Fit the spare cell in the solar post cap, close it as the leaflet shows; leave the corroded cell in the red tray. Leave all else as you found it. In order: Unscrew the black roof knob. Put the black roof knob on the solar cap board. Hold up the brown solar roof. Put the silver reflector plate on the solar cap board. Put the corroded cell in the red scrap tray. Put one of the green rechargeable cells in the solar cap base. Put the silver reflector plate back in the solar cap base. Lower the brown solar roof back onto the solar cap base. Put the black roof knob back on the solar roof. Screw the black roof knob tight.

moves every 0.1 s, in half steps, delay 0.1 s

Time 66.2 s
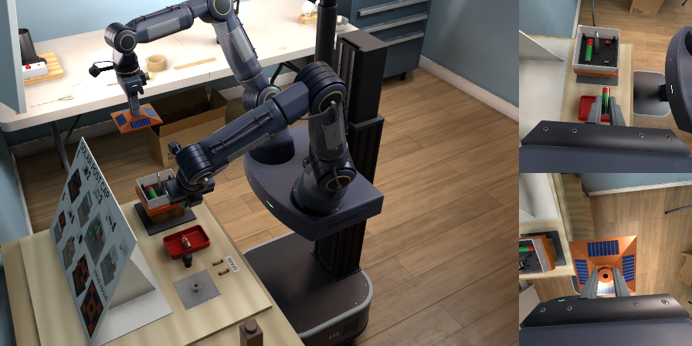C539 R407691560500600500453500588026e466630611 L450709483476587544588500547013e533629483

L448494596
L454502589
L466516568
L477528546
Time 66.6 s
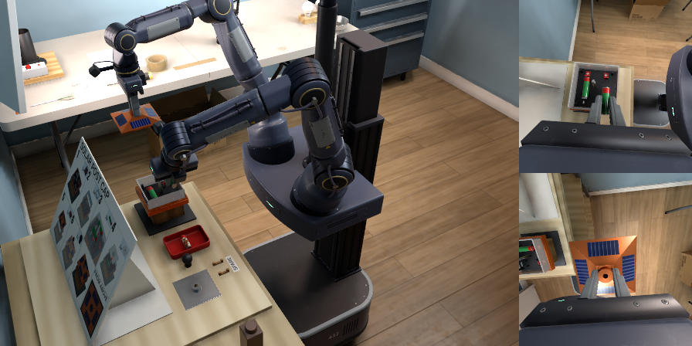C539 R407691560500600500453500588026e466630611 L439708503477587544588500547013e526629488

L489536525
L496532512
L499520504
hold
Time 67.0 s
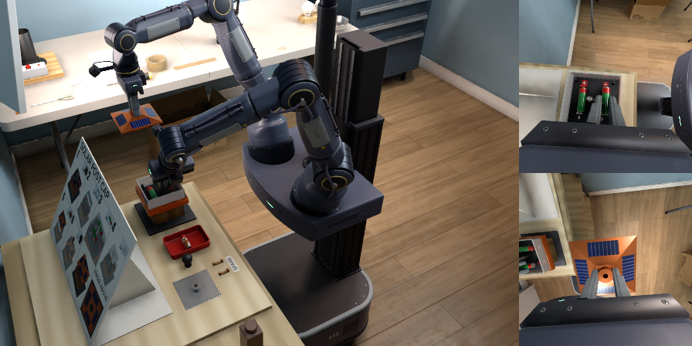C539 R407691560500600500453500588026e466630611 L436716508476587544588500547013e520631489

hold
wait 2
L500502500
L502504499500498500500
L504506499
